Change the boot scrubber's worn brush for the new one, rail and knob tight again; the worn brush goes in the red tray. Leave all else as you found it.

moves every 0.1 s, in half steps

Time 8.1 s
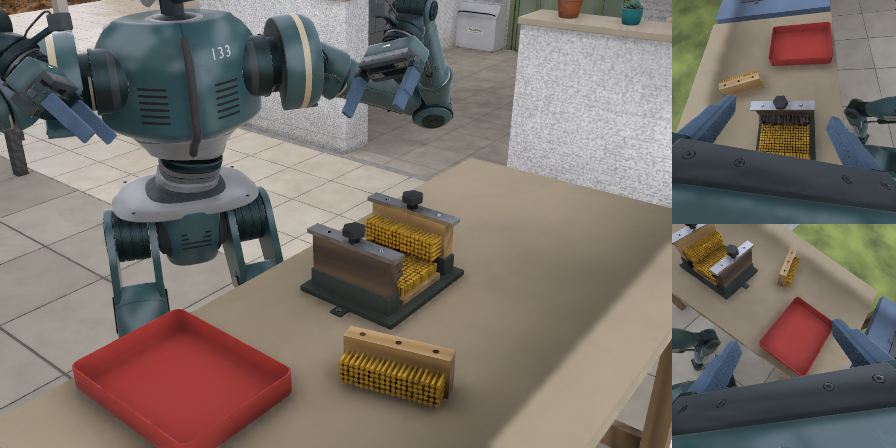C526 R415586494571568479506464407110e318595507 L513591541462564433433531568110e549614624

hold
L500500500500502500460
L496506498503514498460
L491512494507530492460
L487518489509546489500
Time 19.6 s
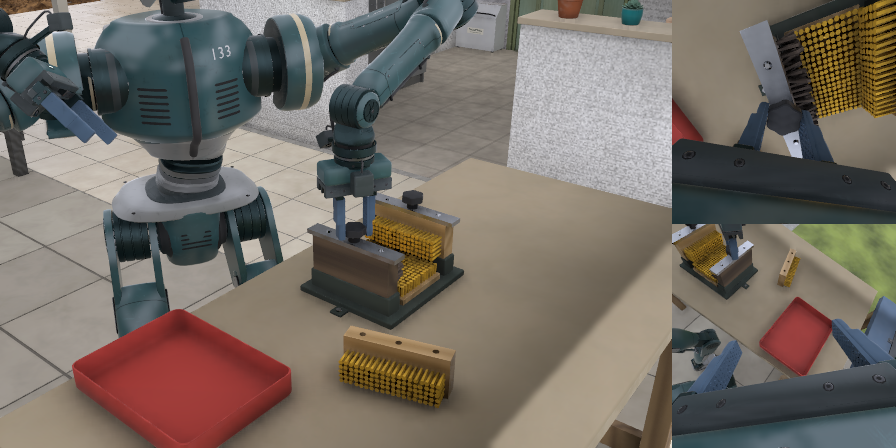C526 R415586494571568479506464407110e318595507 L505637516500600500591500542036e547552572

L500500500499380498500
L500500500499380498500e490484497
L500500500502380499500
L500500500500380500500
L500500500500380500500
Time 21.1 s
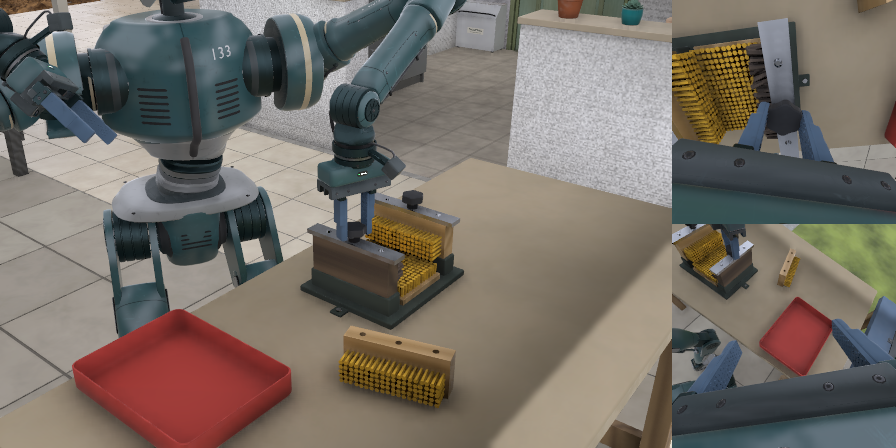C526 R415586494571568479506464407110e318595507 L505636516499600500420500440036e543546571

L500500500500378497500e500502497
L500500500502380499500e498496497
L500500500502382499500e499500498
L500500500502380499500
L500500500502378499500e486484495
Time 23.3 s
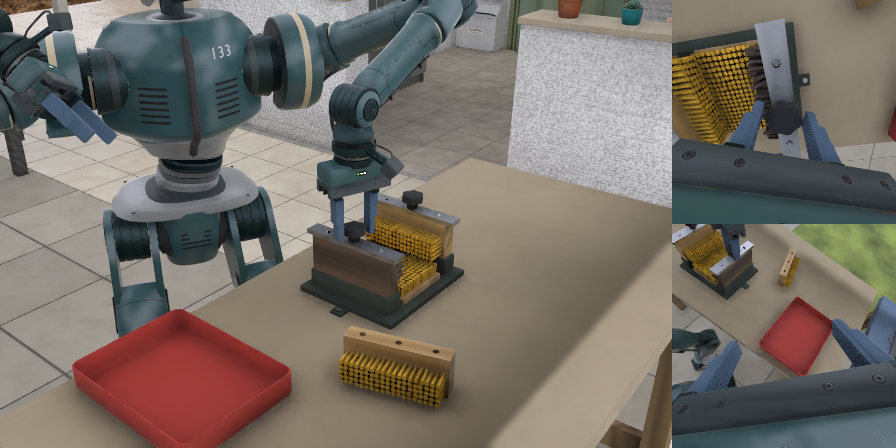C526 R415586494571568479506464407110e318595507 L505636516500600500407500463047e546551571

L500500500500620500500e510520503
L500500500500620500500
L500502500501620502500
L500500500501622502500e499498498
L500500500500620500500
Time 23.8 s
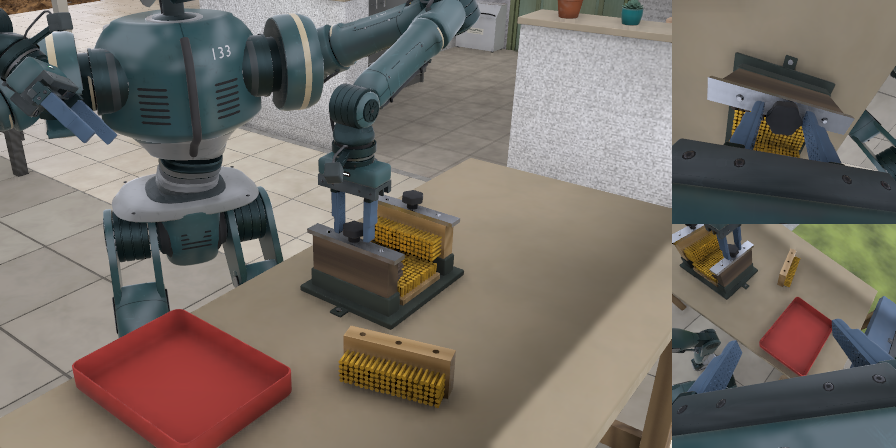C526 R415586494571568479506464407110e318595507 L505636516500600500426500567047e548554572

L500500500500618500500
L500500500500618500500
L500500500501620502500e498496501
L498500501501620502500
L500500500500620500500
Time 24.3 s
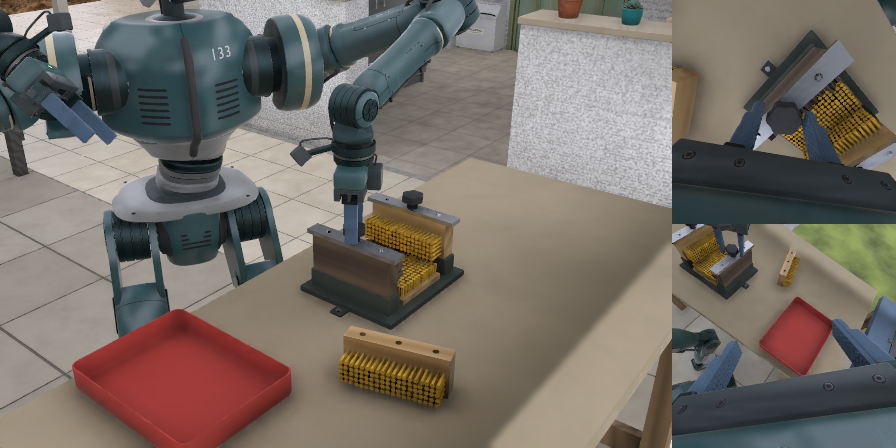C526 R415586494571568479506464407110e318596507 L504636516500600500528500596047e548554572

L500500500500620500500e500498500
L500500500501620502500
L500500500501620502500
L500502500500618500500e500500500
L500500500500612500460e494488499
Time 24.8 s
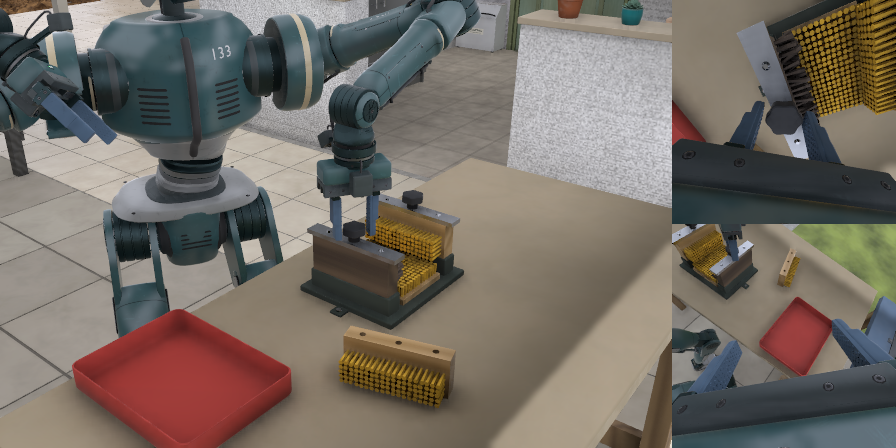C526 R415586494571568479506464407110e318595507 L505637516500600500598500519047e548555572

L500498500500572500460
L500500500500526500460
L499500498500504500463
L499500498500492500500
L500500500500450500500
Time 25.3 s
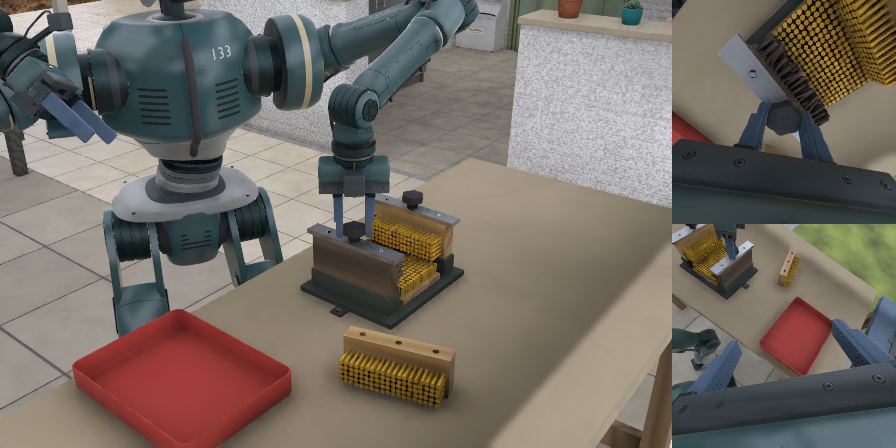C526 R415586494571568479506464407110e318595507 L505636516500600500600500503036e547554572

L500500500500404500500
L500500500500384500500e492486499
L500500500499380498500
L500500500499380498500
L500500500499378498500e490482497
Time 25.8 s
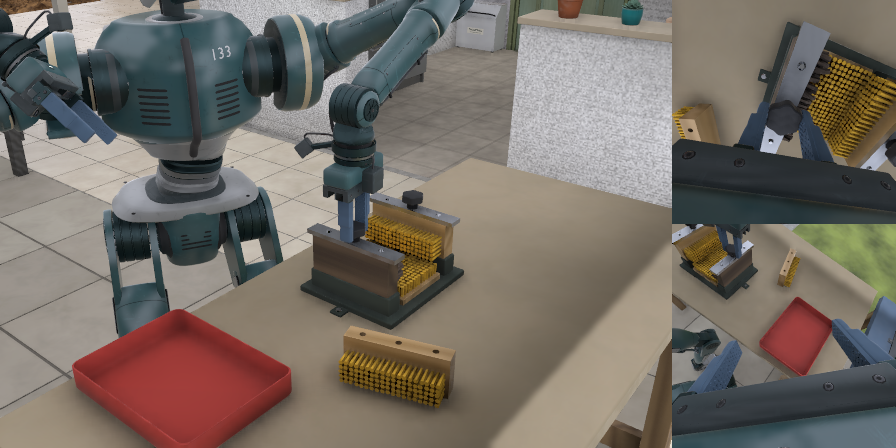C526 R415586494571568479506464407110e318596507 L505636516500600500545500589036e545549571

L500500500500380500500
L500500500500380500500
L500500500500378500500e492490499
L500500500500378500500e497498500
L500500500502380499500e499500498
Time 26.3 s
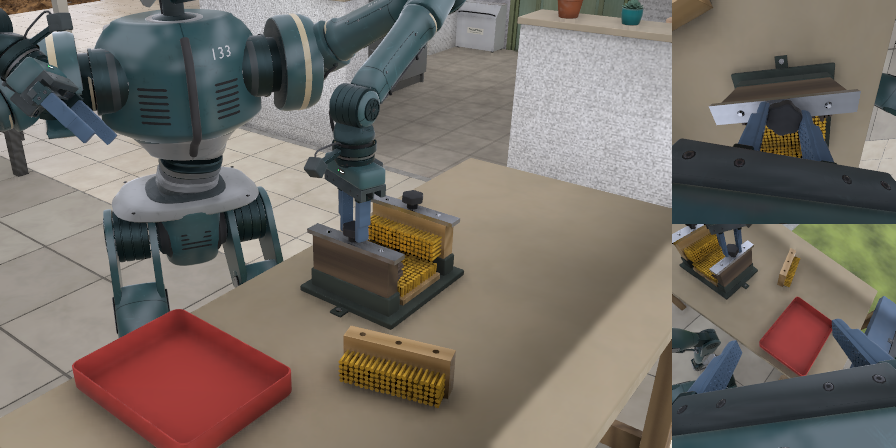C526 R415586494571568479506464407110e318595507 L505636516500600500439500580036e543546571

L500500500500380497500e500502497
L500500500499380498500
L500500500500380500500e502502499
L500500500500378500500e500500500
L500500500499378498500e503504500
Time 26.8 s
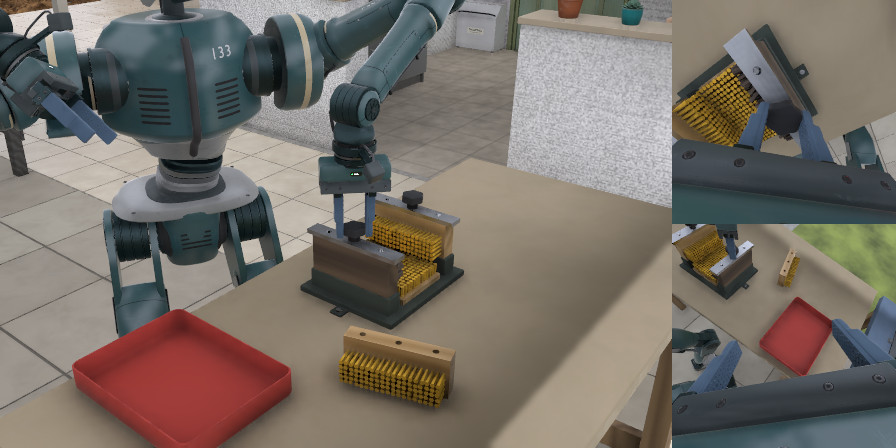C526 R415586494571568479506464407110e318595507 L505636516500600500402500480036e543546571

L500500500500380497500e499500498
L500500500502380499500e499500498
L500500500502380499500e499498498
L500500500502380499500e496496498
L500500500502380499500e499500498
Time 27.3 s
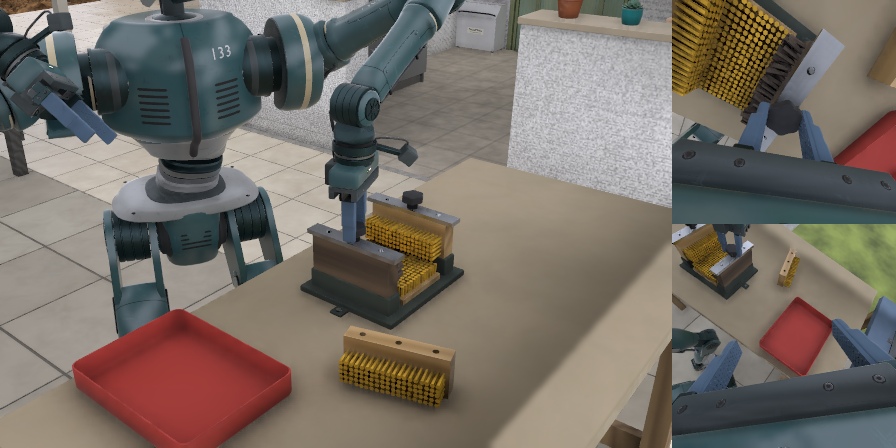C526 R415586494571568478506464407110e318595507 L505636516499600500475499403036e543546571

L500500500502380499500e495494496
L500500500502380499500
L500500500502388499511e482478493
L500500500502430499500
L500500500502474499500
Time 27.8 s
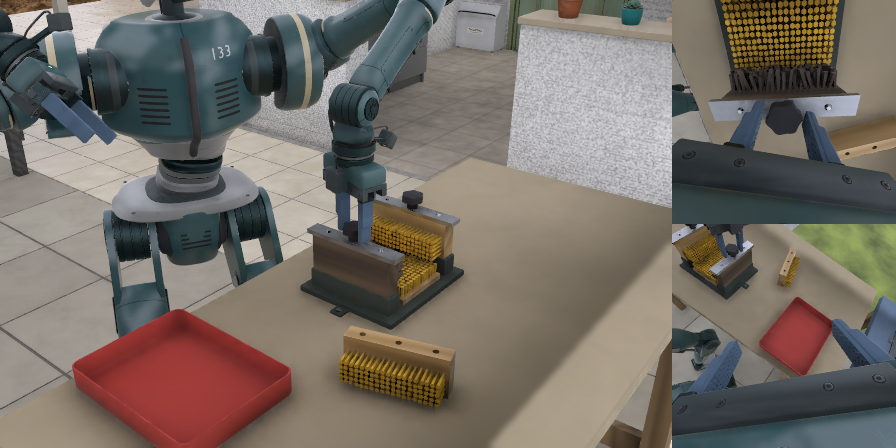C526 R415586494571568479506464407110e318595507 L505636516500600500557500418047e540542570

hold
L500500500500508500500
L500500500500550500500
L500500500501594502500
L500500500501616502500e521528505
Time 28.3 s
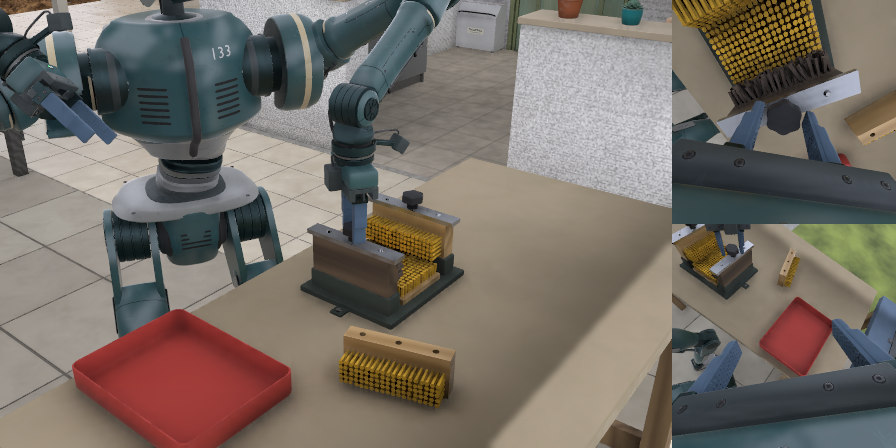C526 R415586494571568479506464407110e318595507 L504636516500600500515500401047e541544570

L500500500500620500500
L500500500500620500500
L500500500500620500500e515524504
L500500500500620500500
L500502500501620502500
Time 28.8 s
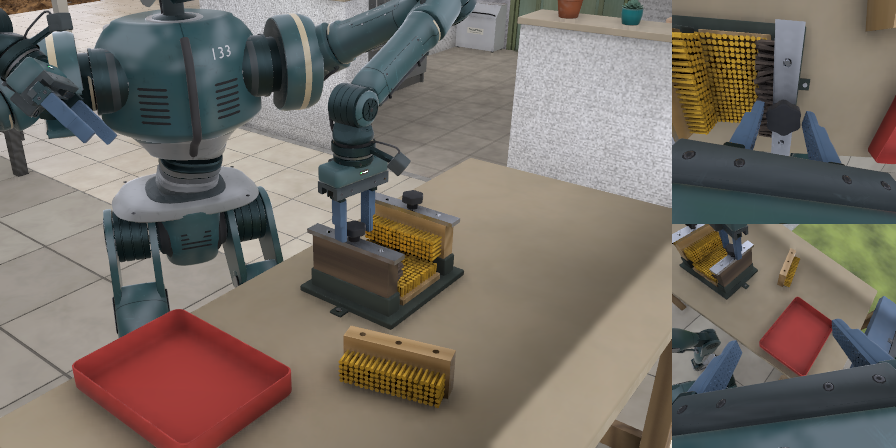C526 R415586494571568479506464407110e318595507 L505636516500600500418500443047e546550571

L500500500501620502500e512520503
L500500500498620501500
L500500500498620501500
L500500500500618500500e506514501
L499500498500618500500e502504499
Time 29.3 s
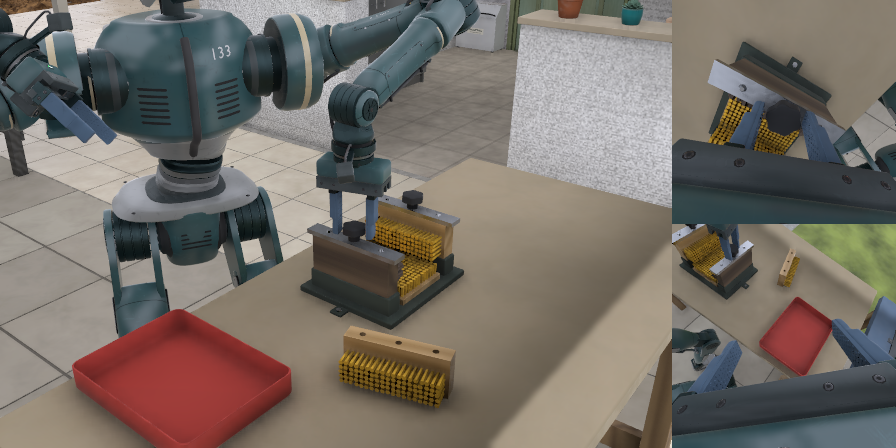C526 R415586494571568478506464407110e318595507 L505636516500600500413500548047e548554572

L500500500500620500500
L500500500500622500500
L501500502501620502500
L500500500501620502500e497496500
L500500500500620500500
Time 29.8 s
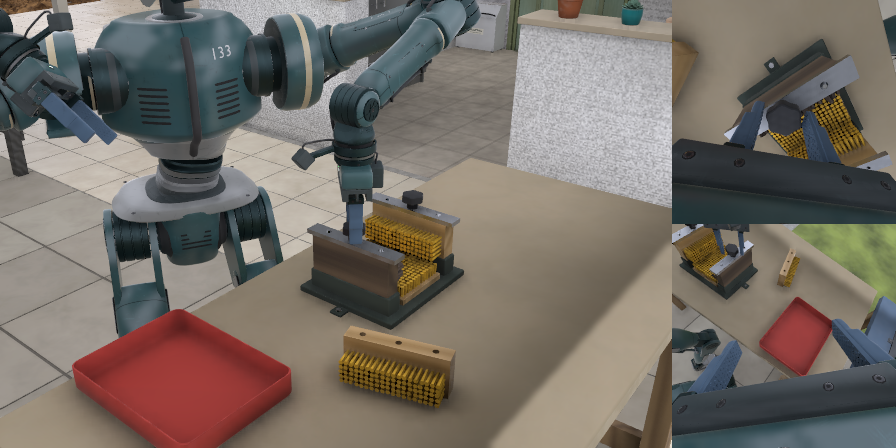C526 R415586494571568478506464407110e318595507 L505636516500600500506500600047e548555572

L500500500500622500500
L500500500500620500500e497496500
L500500500500618500500
L500500500500620500500
L500500500500620500500
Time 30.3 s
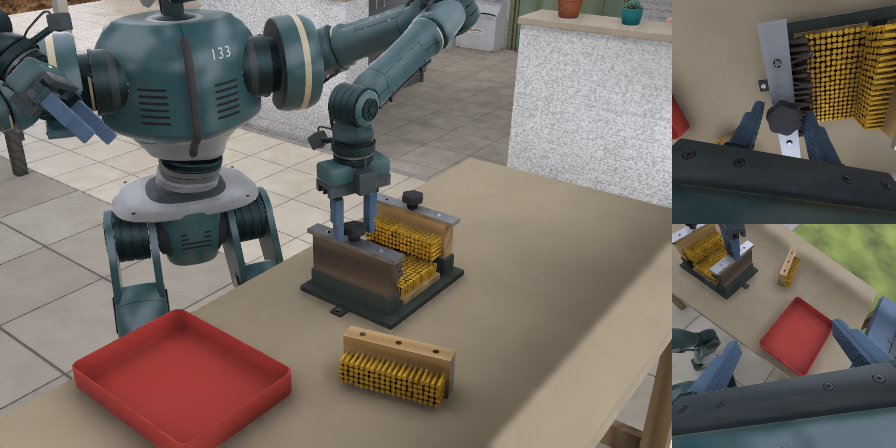C526 R415586494571568479506464407110e318595507 L505636516500600500592500539047e548555572

L500500500500612500460e496492498
L500500500500570500460
L500500500502526499460
L500500500500504500462
hold
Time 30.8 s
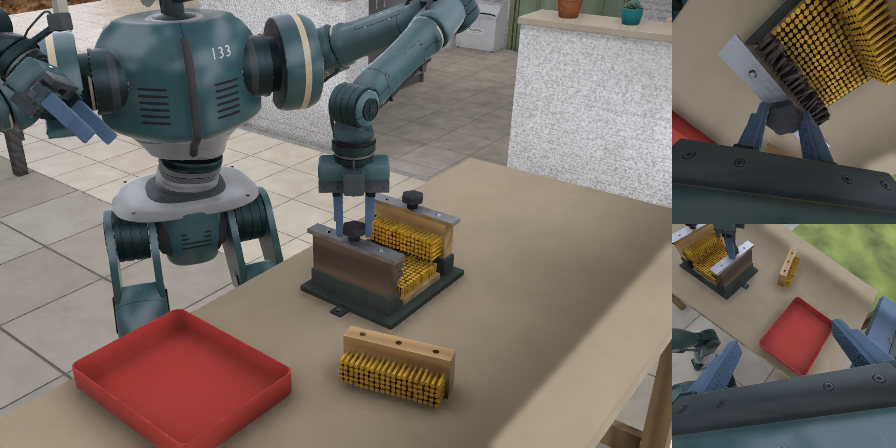C526 R415586494571568479506464407110e318595507 L505636516500600500600500497036e548554572

hold
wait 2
L500500500500450500500
L500500500500400500500
L500500500500382500500
L500500500500380500500e490484497
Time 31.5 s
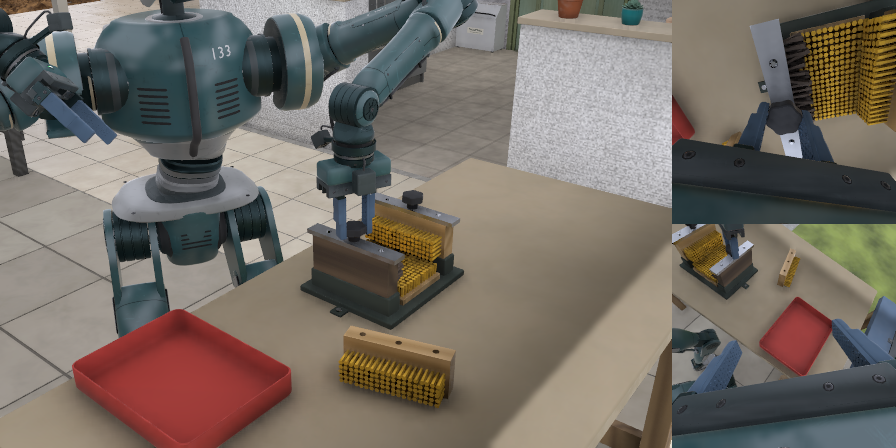C526 R415586494571568479506464407110e318595507 L505636516500600500585500553036e546551572

L500500500500380500500
L500500500500380500500
L500500500500380500500
L500500500500380500500e486480498
L500500500500380500500e497498500
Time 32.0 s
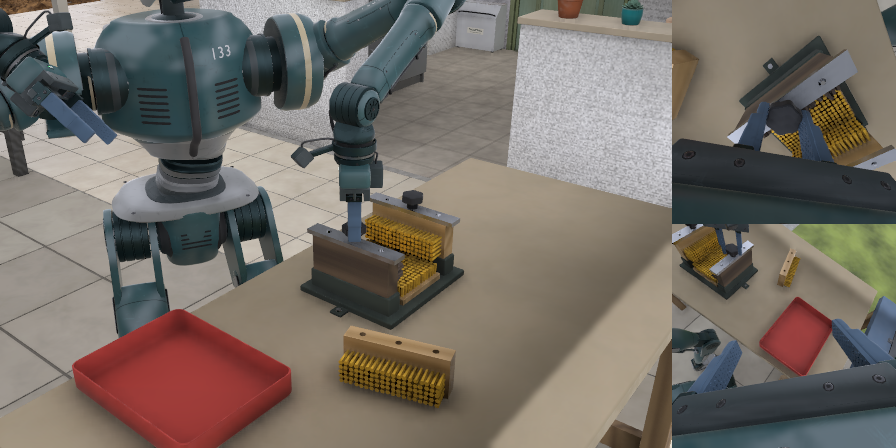C526 R415586494571568478506464407110e318595507 L505636516500600500490500600036e543545571

L500500500500380500500e500502500
L500500500502380499500e503506498
L500500500502380499500e500502497
L500500500500380500500e499500498
L500500500499380498500e500502500
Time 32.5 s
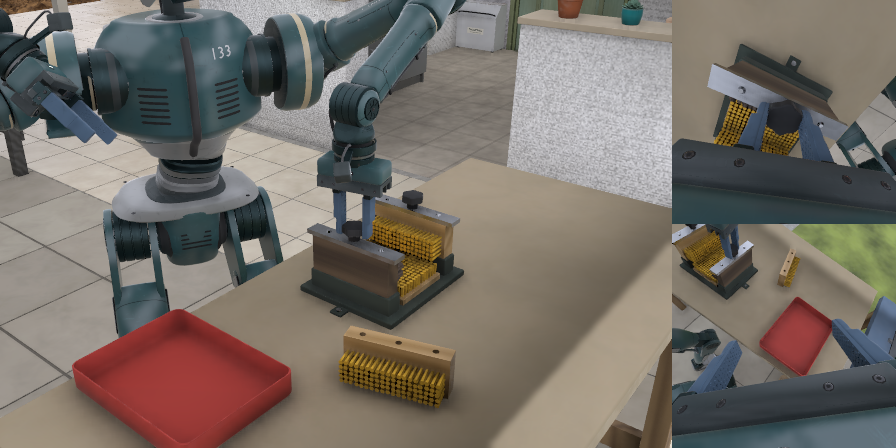C526 R415586494571568479506464407110e318595507 L505636516500600500406500535036e543546571

L500500500499380498500e497498500
L500500500499378498500e500500500
L500500500502380499500e496496498
L500500500502380499500e498498497
L500500500500380497500e499498498
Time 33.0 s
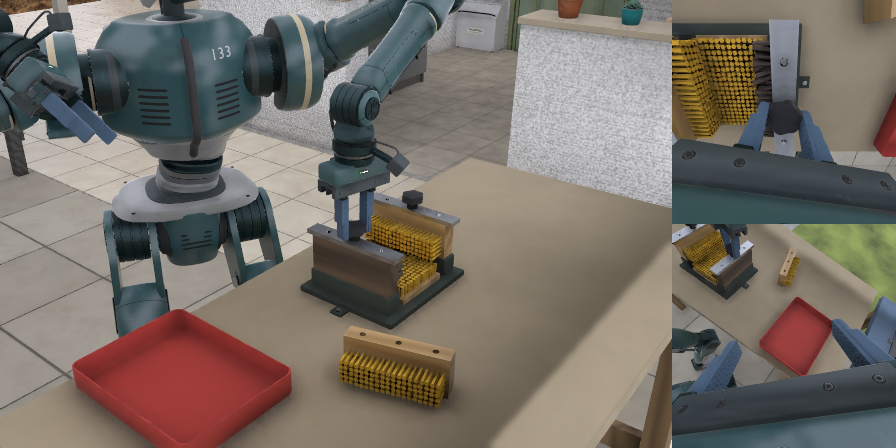C526 R415586494571568479506464407110e318595507 L505636516499600500427499431036e543546571

L500500500500380497500e500502497
L500500500502380499500e499500498
L500500500502380499500
L500500500502380499500e485480493
L500500500502388499511
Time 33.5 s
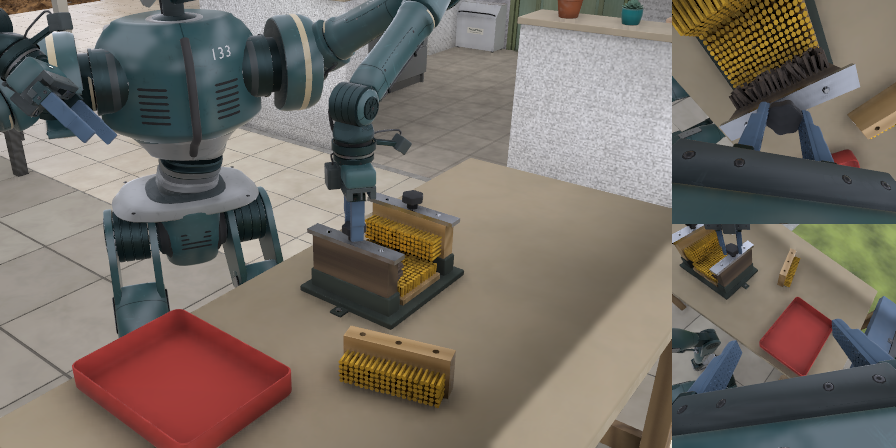C526 R415586494571568479506464407110e318595507 L505636516500600500529500404036e541544571

L500500500500428500500
L500500500500474500500
hold
L500500500501508502500
L500500500500550500500
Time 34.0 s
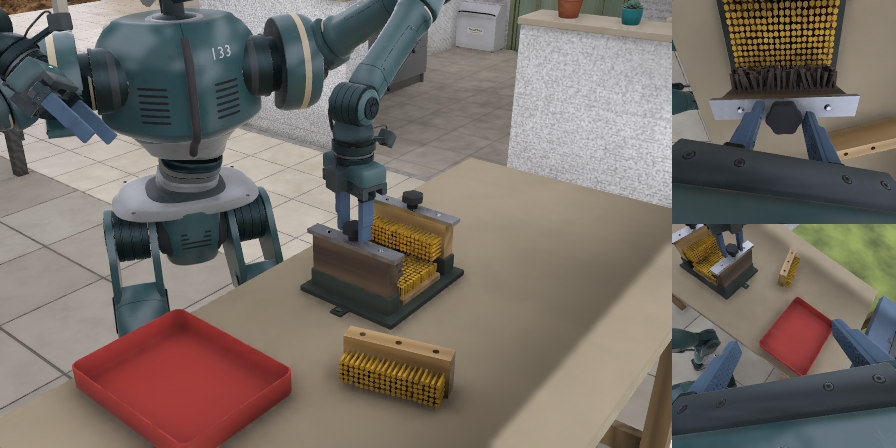C526 R415586494571568479506464407110e318595507 L504636516500600500556500417047e540542570

L500500500500594500500e517524503
L500500500500616500500
L502500499500620500500
L500500500500622500500e516526501
L500500500500620500500
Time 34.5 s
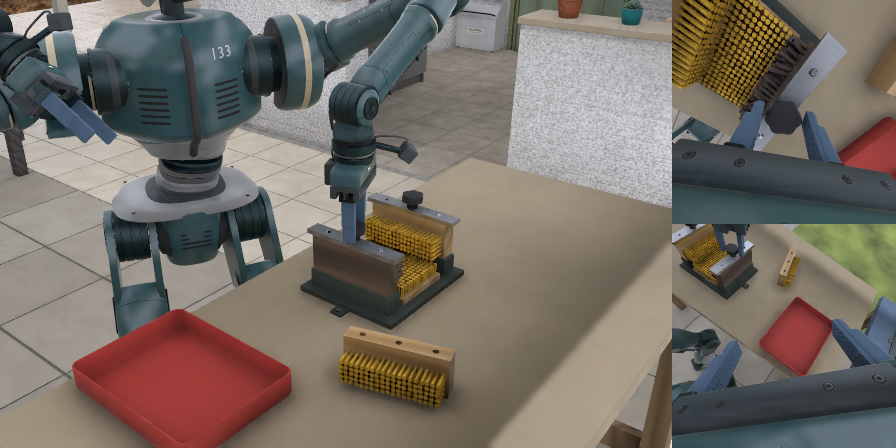C526 R415586494571568479506464407110e318595507 L505636516500600500460500408047e544548571

L500500500500620500500
L500500500500620500500e511522502
L500500500500620500500
L500502500501620502500
L500500500501622502500e508518501
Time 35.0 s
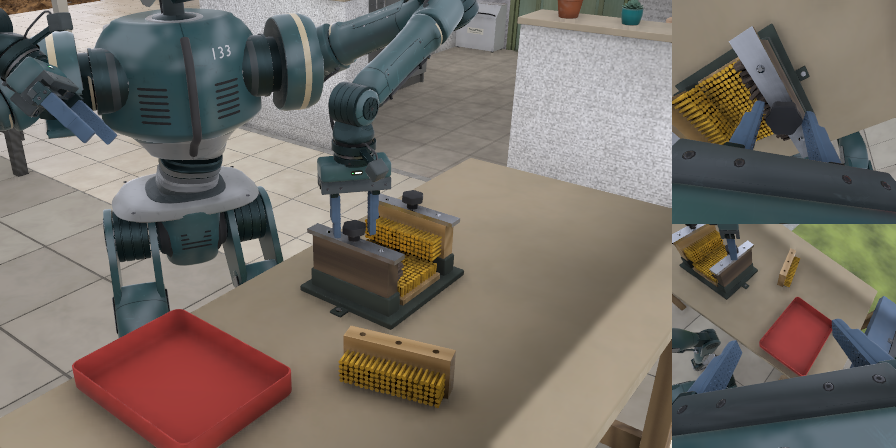C526 R415586494571568479506464407110e318595507 L505636516500600500400500495047e547553572

L500500500500620500500
L500500500500618500500
L500500500500620500500e497494500
L499500498501622502500
L500500500501620502500
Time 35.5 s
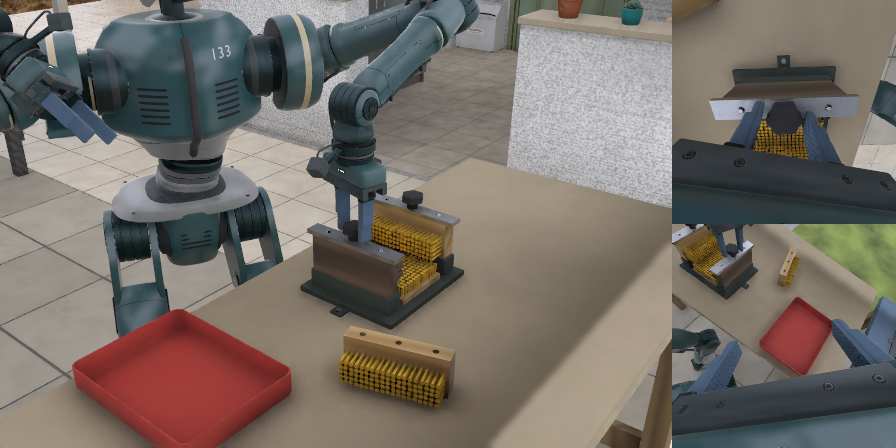C526 R415586494571568479506464407110e318595507 L504636516500600500452500588047e548554572

L500500500500620500500e500498500
L500500500500620500500
L500500500500620500500
L500500500501620502500e498498501
L500500500501622502500
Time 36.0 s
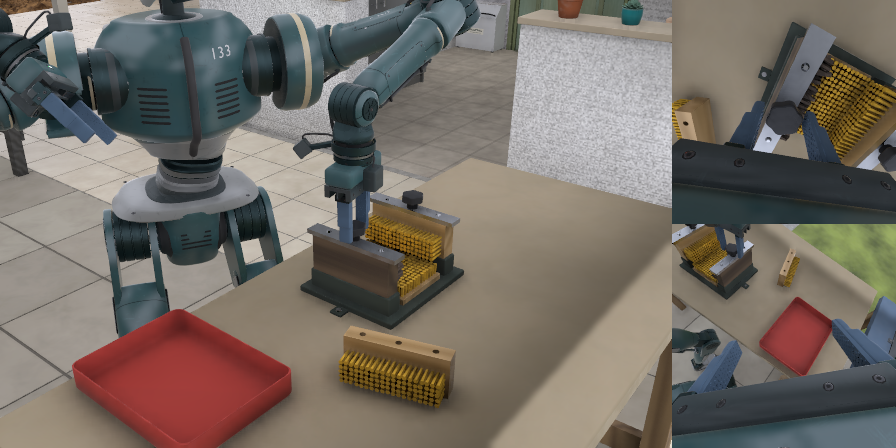C526 R415586494571568478506464407110e318595507 L505636516500600500558500582047e548554572

L500500500500620500500
L500500500500620500500
L500500500500612500460e497492500
L500500500500570500460
L500500500500524500460
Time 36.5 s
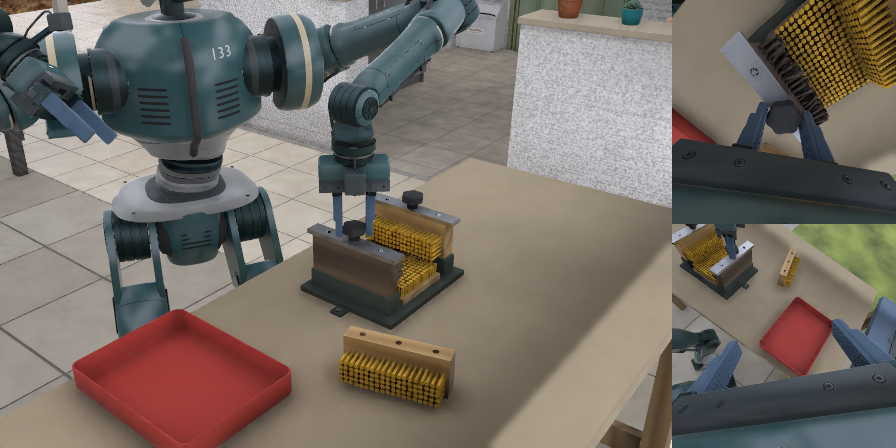C526 R415586494571568479506464407110e318595507 L505636516500600500600500499037e548554572

L500500500501504502490
L500500500500492500490
L500500500500450500490
L500500500500406500500
L500500500500384500500
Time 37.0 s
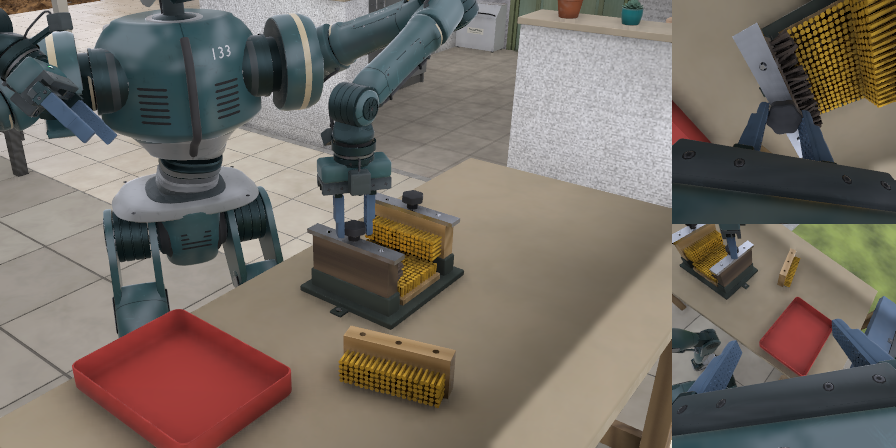C526 R415586494571568479506464407110e318595507 L505636516500600500595500532036e547552572

L500500500500380500500e492484499
L500500500500380500500
L498500501500380500500
L498500501500380500500
L500500500500378500500e488482497
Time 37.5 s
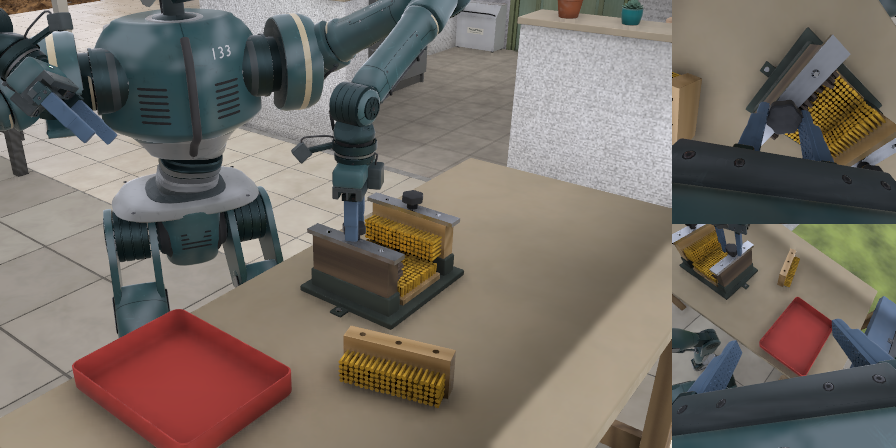C526 R415586494571568479506464407110e318595507 L505636516500600500524500597036e543546571

L499500498500380500500e499500498
L499500498499380498500e499500498
L499500498500380497500e500502497
L499500498500382500500e499500498
L499500498500380500500e500500500
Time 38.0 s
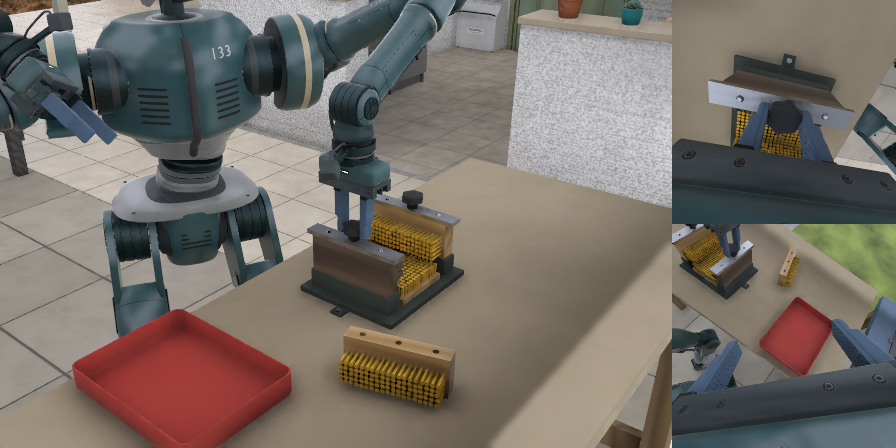C526 R415586494571568479506464407110e318595507 L505636516500600500417500556036e543546571

L499500498499378498500e500502500
L499500498499378498500
L500500497499380498500e500500500
L500500497499380498500e502500499
L500500497500380497500e503504498
